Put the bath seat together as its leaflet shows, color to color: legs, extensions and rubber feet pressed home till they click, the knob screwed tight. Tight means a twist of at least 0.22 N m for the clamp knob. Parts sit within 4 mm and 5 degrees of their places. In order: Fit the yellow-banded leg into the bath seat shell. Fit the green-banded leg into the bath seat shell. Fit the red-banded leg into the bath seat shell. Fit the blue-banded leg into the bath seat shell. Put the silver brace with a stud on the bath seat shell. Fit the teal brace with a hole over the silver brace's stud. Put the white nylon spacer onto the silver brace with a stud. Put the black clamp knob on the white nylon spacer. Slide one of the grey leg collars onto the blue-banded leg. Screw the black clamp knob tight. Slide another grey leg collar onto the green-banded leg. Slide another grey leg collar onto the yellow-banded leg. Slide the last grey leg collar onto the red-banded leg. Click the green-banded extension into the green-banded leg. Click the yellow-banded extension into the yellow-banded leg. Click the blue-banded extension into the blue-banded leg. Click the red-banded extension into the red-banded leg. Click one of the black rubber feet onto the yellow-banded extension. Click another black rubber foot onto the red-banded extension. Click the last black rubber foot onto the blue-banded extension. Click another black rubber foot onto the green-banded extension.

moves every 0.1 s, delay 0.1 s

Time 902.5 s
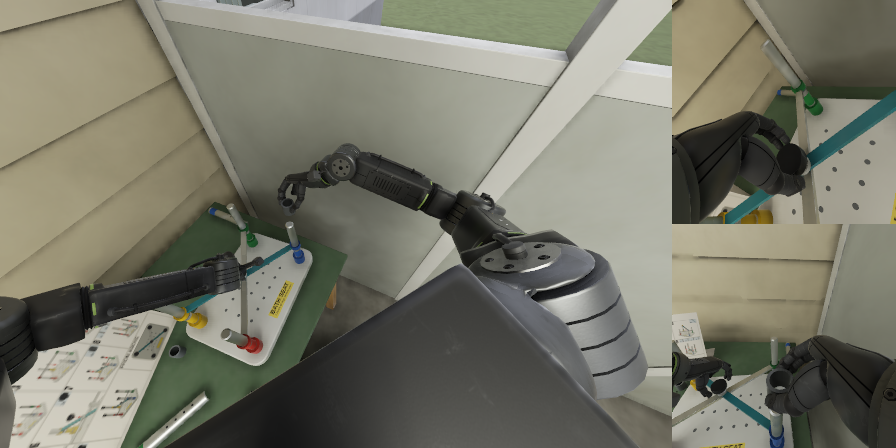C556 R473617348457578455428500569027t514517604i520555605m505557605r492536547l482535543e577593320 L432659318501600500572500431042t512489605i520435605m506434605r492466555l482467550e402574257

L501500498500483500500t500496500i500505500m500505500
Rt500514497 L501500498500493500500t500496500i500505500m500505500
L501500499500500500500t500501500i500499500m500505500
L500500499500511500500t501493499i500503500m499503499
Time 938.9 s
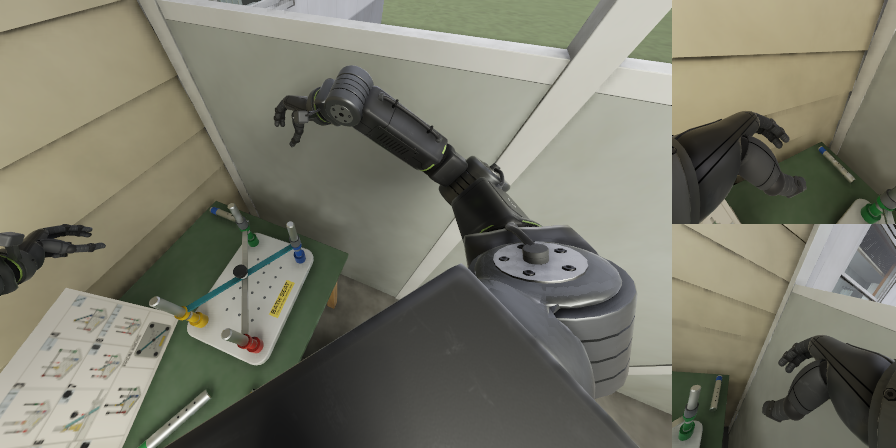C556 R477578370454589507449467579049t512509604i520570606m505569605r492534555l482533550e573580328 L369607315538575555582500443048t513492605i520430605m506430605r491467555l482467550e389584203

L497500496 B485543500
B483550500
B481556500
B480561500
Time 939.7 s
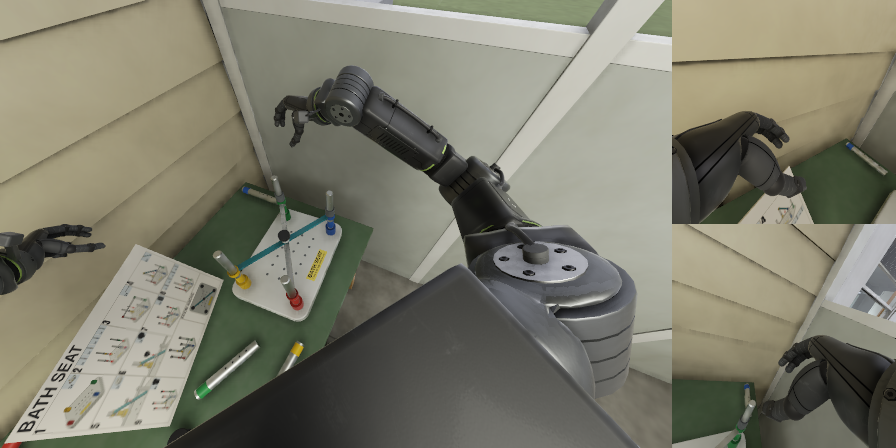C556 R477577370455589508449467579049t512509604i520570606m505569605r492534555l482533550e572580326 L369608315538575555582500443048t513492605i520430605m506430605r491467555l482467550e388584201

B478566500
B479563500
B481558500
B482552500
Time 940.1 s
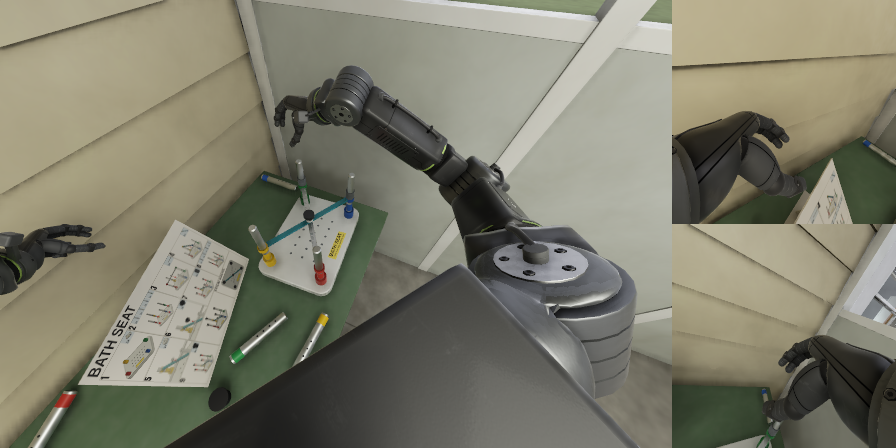C556 R477577370455589508449467579049t512509604i520570606m505569606r492534555l482533550e573580328 L369608315538574555582500443048t513492605i520430605m506430605r491467555l482467550e389584203

B484546500
B487539500
B490530500
B493521500
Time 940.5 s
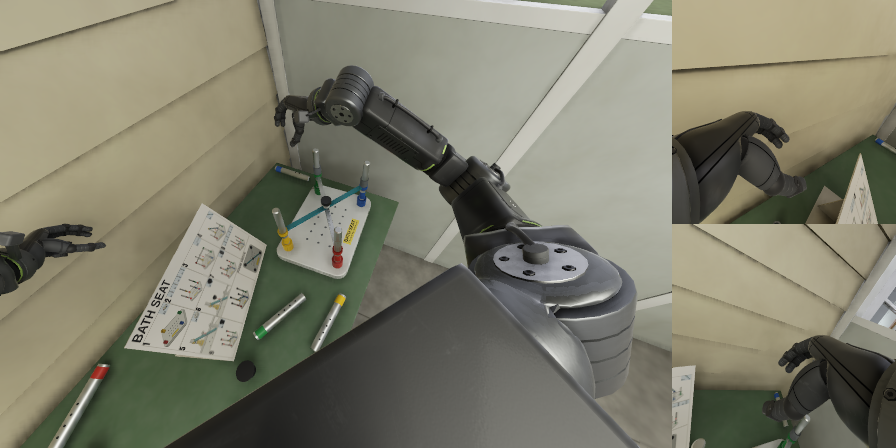C555 R477577371455589508449467579049t512509604i520570606m505569606r492534555l482533550e574580329 L369608316538574555582500443048t513492605i520430605m506430605r491467555l482467550e390584205

B496512500
hold
hold
hold
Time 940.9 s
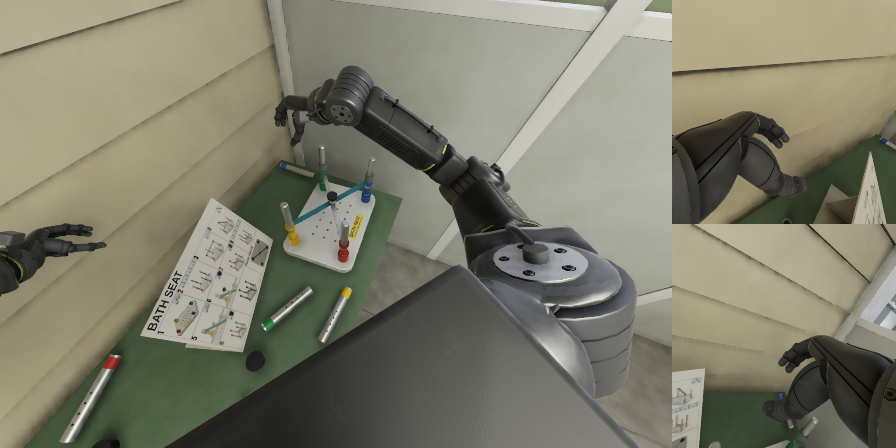C556 R477577371455589508449467579049t512509604i520570606m505569605r492534555l482533550e575580330 L369608316538574555582500443048t513492605i520430605m506430605r491467555l482467550e391584205

hold
hold
hold
hold
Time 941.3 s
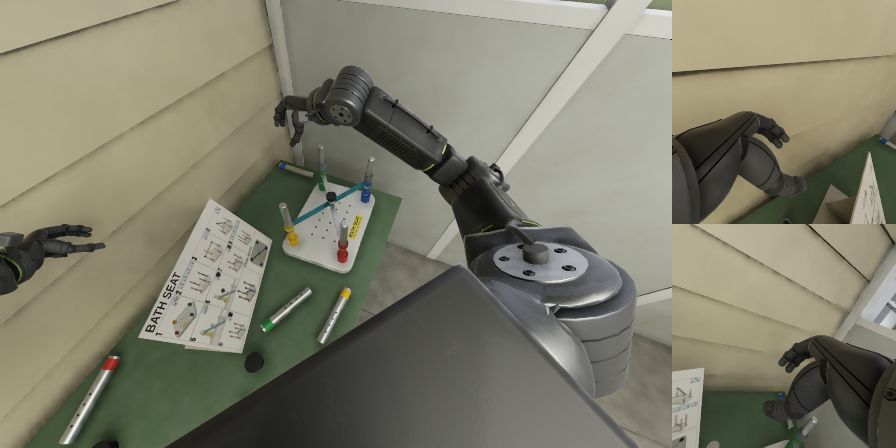C556 R477577370455589508449467579049t512509604i520570606m505569605r492534555l482533550e574580329 L369608315538575555582500443048t513492605i520430605m506430605r491467555l482467550e390584204

hold
hold
hold
hold
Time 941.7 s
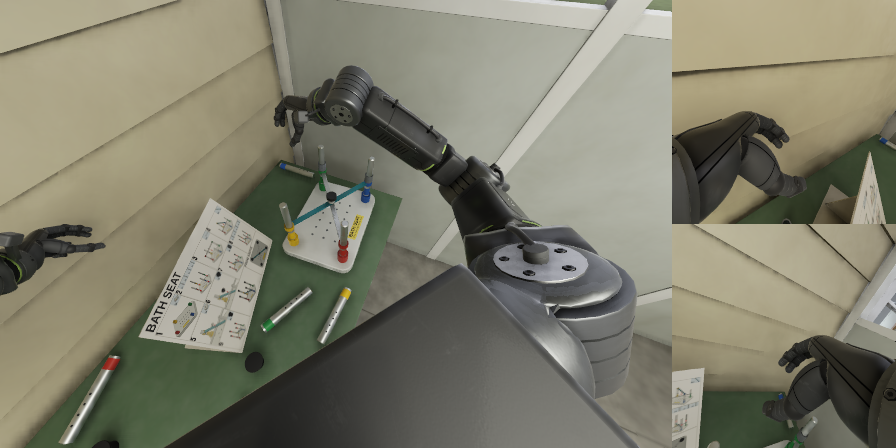C556 R477577370455589508449467579049t512509604i520570606m505569605r492534555l482533550e574580329 L369608315538575555582500443048t513492605i520430605m506430605r491467555l482467550e390584204

hold
R501502499 L501502499
R501507499e499508500 L501507499e500508502
R501514499e499515500 L501514499e500516502
R501522499e499523501 L501522499e500524502
R501529499e499529500 L501528499e500529502
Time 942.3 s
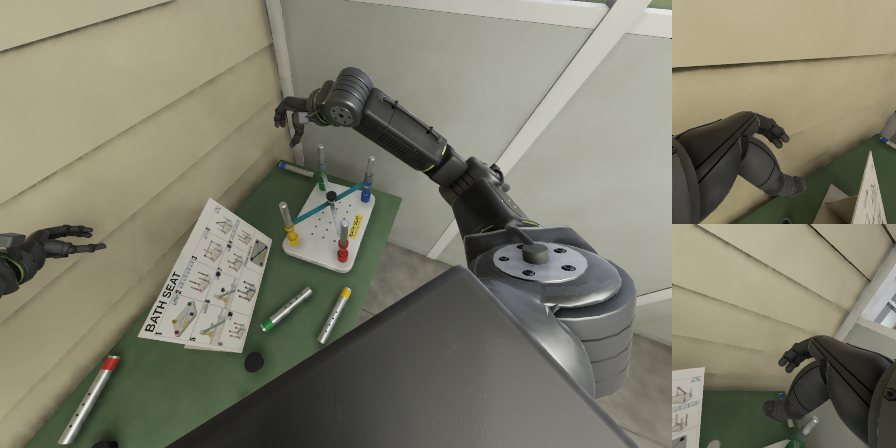C556 R477578370454589508449467579049t512509604i520570606m505569605r492534555l482533550e574581329 L369608315538575555582500443048t513492605i520430605m506430605r491467555l482467550e390585205

R501535500e500533499 L501534500e501533502
R501536499e500534499 L501535499e501533502
R501533499e499532499 L501533499e501533502
R501531499e499531500 L501531499e501531502
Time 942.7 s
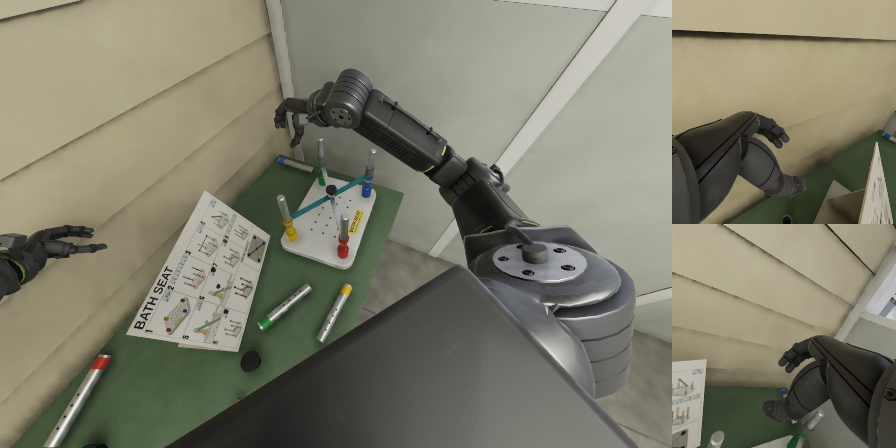C556 R477579370455589508449467579049t512509604i520570606m505569605r492534555l482533550e575581329 L369609315538575555582500443048t513492605i520430605m506430605r491467555l482467550e390584204

R501528499e499529500 L501528499e500530502
R501528499e499529500 L501528499e500529502
R501527499e499528501 L501526499e500528502
R501527499e499528501 L501527499e500529502
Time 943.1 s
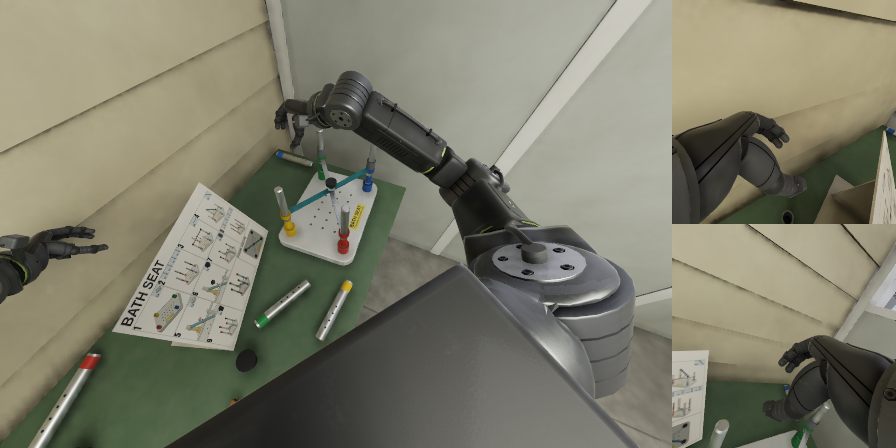C556 R477579370454589508449467579049t512509604i520570606m505569606r492534555l482533550e574582329 L369609315538575555582500443048t513492605i520430605m506430605r491467555l482467550e391586205

R501528499e499529501 L501527499e500529502
R501529499e499530500 L501529499e500530502
R501529500e499530500 L500528499e500530502
R501528500e499530500 L500528499e500530502
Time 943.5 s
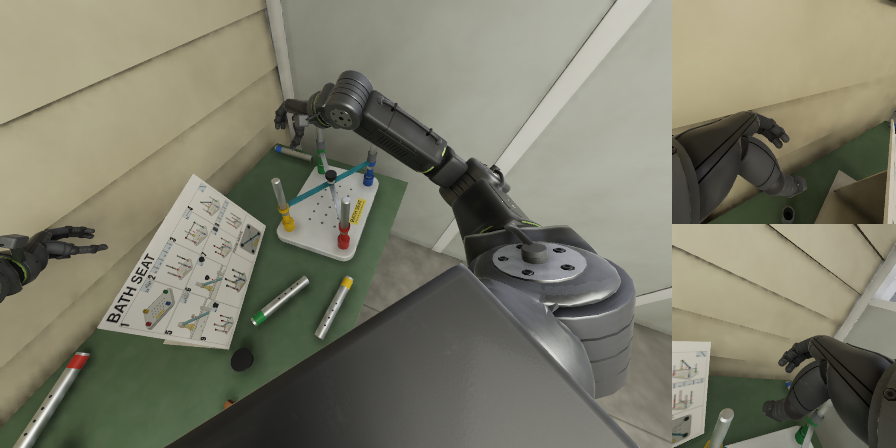C556 R477579370455589508449467579049t512509604i520570606m505569605r492534555l482533550e575582329 L369609315538575555582500443048t513492605i520430605m506430605r491467555l482467550e390586204

R501528499e499529501 L501528500e500530502
R501528499e499530501 L501529500e500530502
R501527499e498530501 L501527499e500530502
R501523499e497528502 L501523499e499528502
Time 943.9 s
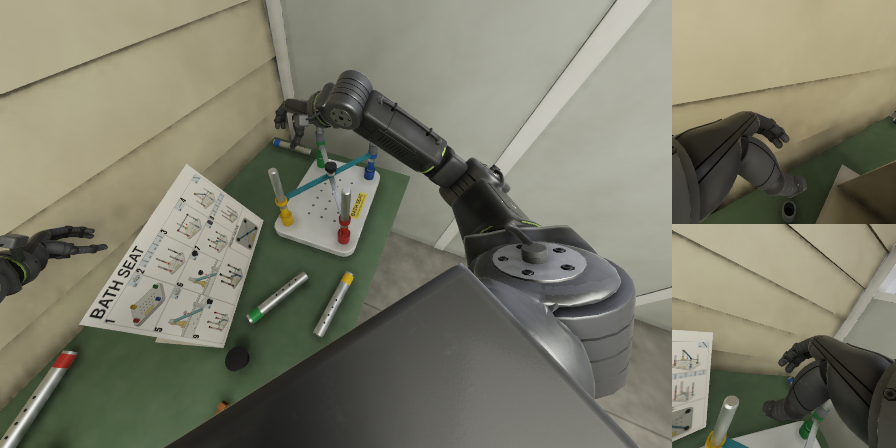C556 R477579370455589508449467579049t512509604i520570606m505569606r492534555l482533550e574582329 L369609315538575555582500443048t513492605i520430605m506430605r491467555l482467550e390585205

R501516499e497521502 L501516499e499522501
R501509499e498511502
Re499505501
hold
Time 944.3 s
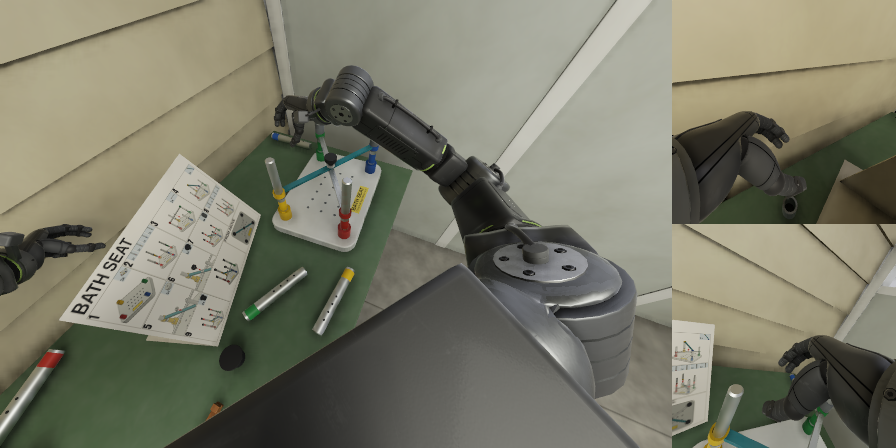C556 R477577370455589508449467579049t512509604i520570606m505569605r492534555l482533550e574580329 L369607315538575555582500443048t513492605i520430605m506430605r491467555l482467550e390584205

hold
hold
L497507499500504500500
L493516498500508500500
L490533498500511500500
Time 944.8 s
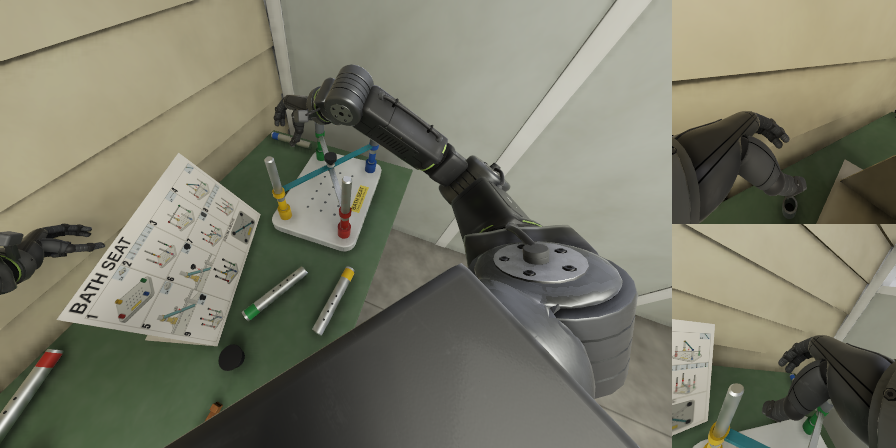C556 R477577370455589508449467579049t512509604i520570606m505569606r492534555l482533550e574580329 L369608315539575554581500442048t513492605i520430605m506430605r491467555l482467550e390584205

L490549497501511500500
L491561497501509500500
L493566498501507500500
L495568498500505501500
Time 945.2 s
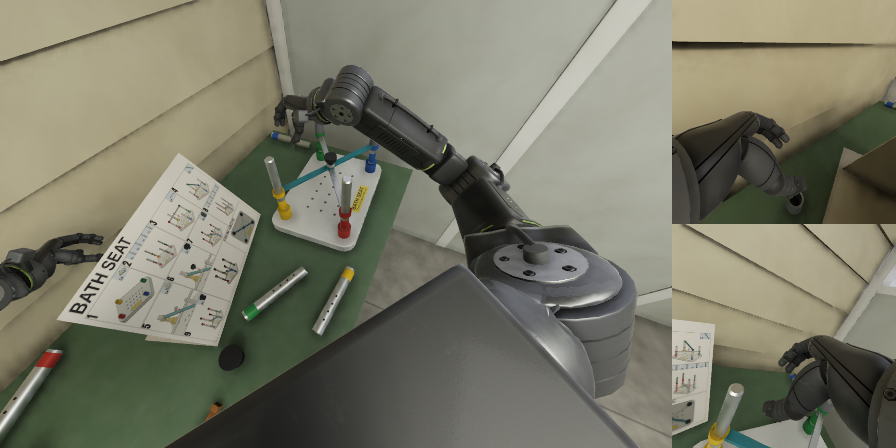C556 R477577370455589508449467579049t512509604i520570606m505569606r492534555l482533550e574580329 L366623315545574550574500433048t513492605i520430605m506430605r491467555l482467550e393589208

L498566498500503501500
L499557498t499499500
L500544499500501501500
L501527499
